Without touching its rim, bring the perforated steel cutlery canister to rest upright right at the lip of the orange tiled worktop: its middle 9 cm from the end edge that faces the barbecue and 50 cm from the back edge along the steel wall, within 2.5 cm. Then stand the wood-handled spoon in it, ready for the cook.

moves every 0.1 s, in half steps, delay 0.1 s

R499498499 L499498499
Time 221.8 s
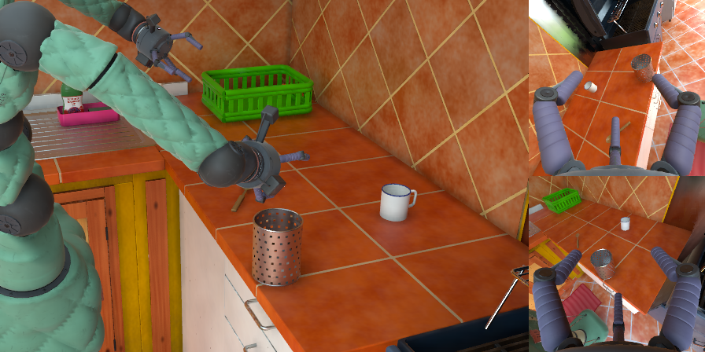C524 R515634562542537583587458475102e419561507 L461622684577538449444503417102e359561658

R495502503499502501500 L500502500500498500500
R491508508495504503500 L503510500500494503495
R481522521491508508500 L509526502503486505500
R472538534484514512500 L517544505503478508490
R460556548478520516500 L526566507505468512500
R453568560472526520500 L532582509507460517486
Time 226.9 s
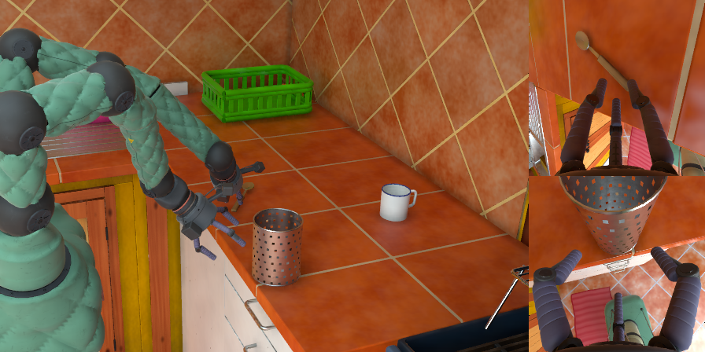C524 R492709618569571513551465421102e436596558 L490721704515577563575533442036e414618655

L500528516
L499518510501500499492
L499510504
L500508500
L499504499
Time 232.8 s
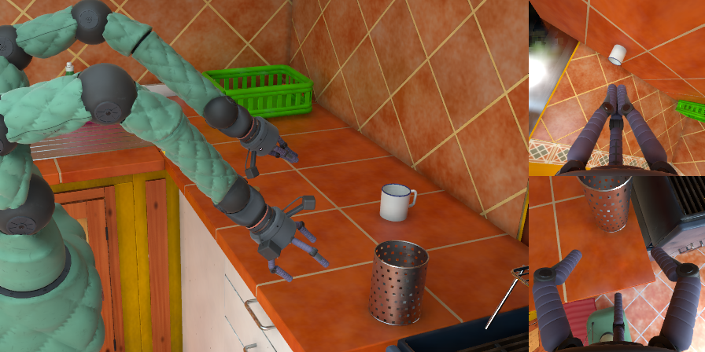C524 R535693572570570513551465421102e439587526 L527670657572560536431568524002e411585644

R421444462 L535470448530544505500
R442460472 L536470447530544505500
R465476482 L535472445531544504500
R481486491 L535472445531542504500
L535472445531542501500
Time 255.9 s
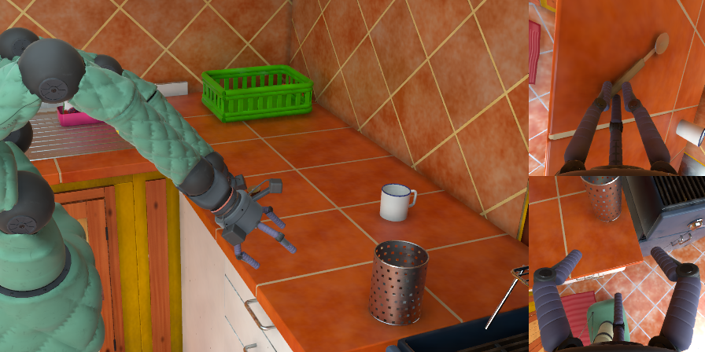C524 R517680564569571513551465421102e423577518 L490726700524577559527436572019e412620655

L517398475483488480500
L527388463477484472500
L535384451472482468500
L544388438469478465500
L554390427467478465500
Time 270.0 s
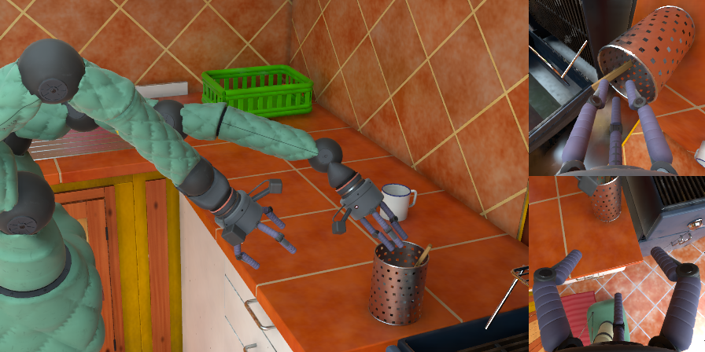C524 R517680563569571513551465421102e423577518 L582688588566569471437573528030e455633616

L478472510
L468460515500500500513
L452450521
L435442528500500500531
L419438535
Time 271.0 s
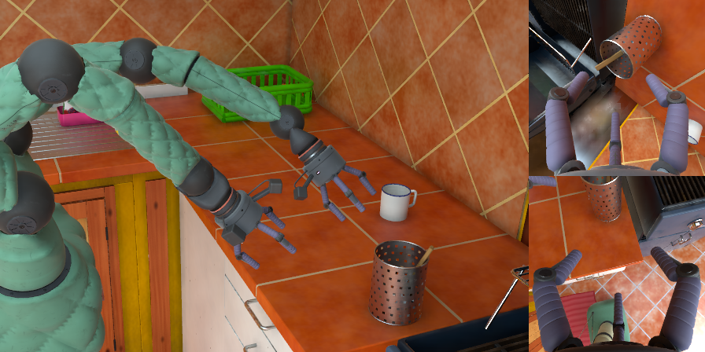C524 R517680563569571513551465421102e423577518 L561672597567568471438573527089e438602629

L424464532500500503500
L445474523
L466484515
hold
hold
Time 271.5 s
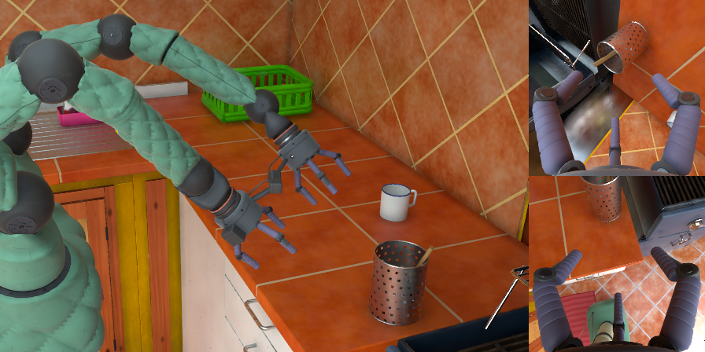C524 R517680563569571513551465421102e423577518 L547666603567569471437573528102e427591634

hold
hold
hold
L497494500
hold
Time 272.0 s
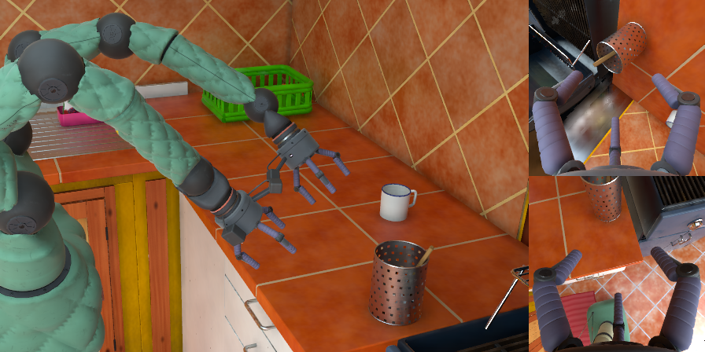C524 R517680563569571513551465421102e423577518 L547666603566569471437572528102e426591635

L497494500
L497494500
hold
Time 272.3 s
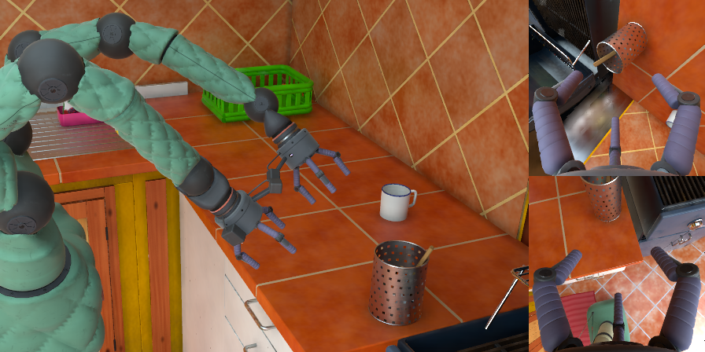C524 R517680563569571513551465421102e423577518 L547666603566569471437572528102e426591635

hold
hold
hold
hold
hold
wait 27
done
